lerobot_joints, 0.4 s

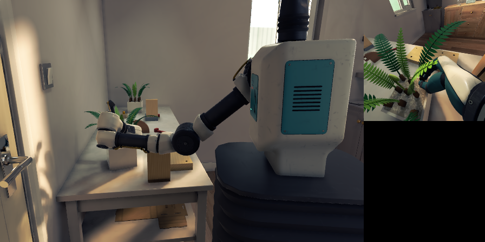R joints 43 4 52 -52 -107 158, 533 -432 894, 32 -64 -70, -90 -44 -1, 7, tips 15 34 124, 24 56 125, 6 56 125, -10 43 56, -22 42 51. Torso joints 330. Base. Camera 202 618 1269, 9 -96 -26, -100 -10 1
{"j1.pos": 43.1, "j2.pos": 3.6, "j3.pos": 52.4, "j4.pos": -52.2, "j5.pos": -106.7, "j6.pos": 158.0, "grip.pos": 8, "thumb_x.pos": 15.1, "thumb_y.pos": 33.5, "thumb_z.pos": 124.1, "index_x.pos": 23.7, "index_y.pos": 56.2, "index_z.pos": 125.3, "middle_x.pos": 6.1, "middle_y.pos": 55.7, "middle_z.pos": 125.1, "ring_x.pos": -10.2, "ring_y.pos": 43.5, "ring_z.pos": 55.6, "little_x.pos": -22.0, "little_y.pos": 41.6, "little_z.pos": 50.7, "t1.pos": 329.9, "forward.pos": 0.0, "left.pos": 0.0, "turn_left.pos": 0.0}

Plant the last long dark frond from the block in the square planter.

{"j1.pos": 42.8, "j2.pos": 3.3, "j3.pos": 49.9, "j4.pos": -52.4, "j5.pos": -105.2, "j6.pos": 161.0, "grip.pos": 0, "thumb_x.pos": 16.1, "thumb_y.pos": 47.3, "thumb_z.pos": 119.5, "index_x.pos": 21.9, "index_y.pos": 47.4, "index_z.pos": 122.4, "middle_x.pos": 6.0, "middle_y.pos": 51.9, "middle_z.pos": 123.7, "ring_x.pos": -10.3, "ring_y.pos": 43.7, "ring_z.pos": 55.3, "little_x.pos": -21.3, "little_y.pos": 40.7, "little_z.pos": 51.5, "t1.pos": 329.8, "forward.pos": -0.1, "left.pos": -0.1, "turn_left.pos": 0.0}
